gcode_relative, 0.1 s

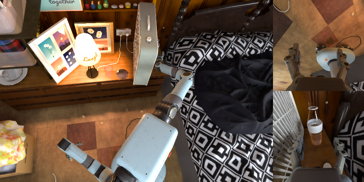R 412 -860 658, 50 -81 -31, -85 -52 0, 88. L 468 241 508, -16 0 -99, 0 -100 0, 104. Camera 124 183 1942, 16 -41 -90, -83 -55 10

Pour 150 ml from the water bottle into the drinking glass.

G4 P0
